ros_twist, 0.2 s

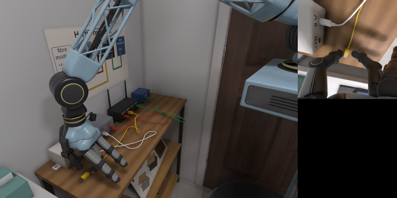R 504 581 44, 2 1 -100, -87 -49 -2, 22, tips 0 -24 176, 30 125 157, 0 22 178, -30 125 157. Camera 55 731 483, 63 -65 -43, -72 -69 -2

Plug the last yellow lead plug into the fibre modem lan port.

twist: {linear: {x: -0.006, y: 0.002, z: -0.052}, angular: {x: 0.00, y: 0.00, z: -0.08}}
gripper: {position: 0.022}
thumb: {thumb_x: 0.000, thumb_y: 0.000, thumb_z: 0.000}
index: {index_x: 0.000, index_y: 0.000, index_z: 0.000}
middle: {middle_x: 0.000, middle_y: 0.000, middle_z: 0.000}
ring: {ring_x: 0.000, ring_y: 0.000, ring_z: 0.000}
